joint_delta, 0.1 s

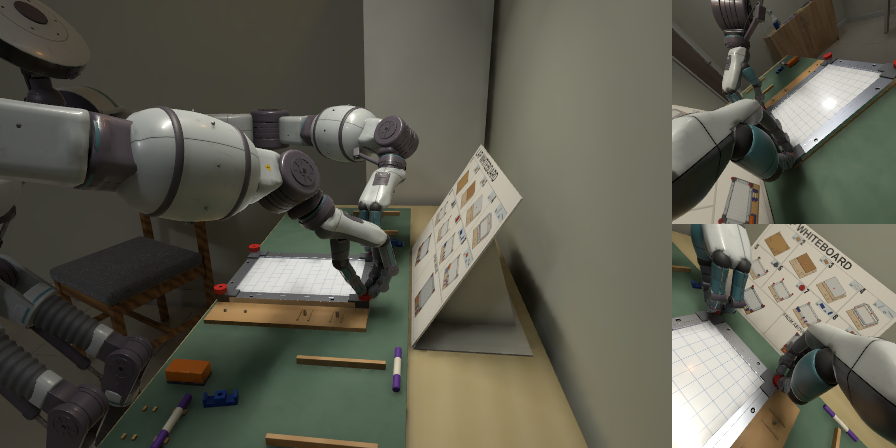R joints 146 42 -121 101 70 -41 52, 849 -130 845, 4 2 -100, 94 35 5, 0, tips 20 54 150, 33 74 153, 8 75 153. L joints 121 32 -84 69 122 -75 -69, 854 82 846, -1 -5 -100, 19 98 -5, 1, tips 28 -51 150, 33 -71 154, 8 -73 154. Torso joints 280. Base. Camera 933 -871 1242, -16 93 -34, 99 16 -4

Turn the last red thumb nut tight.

R502490494507461470579499t505521490i498492497m500490495 L497483502474505459450499t498475488i498514494m500512493 B500500500
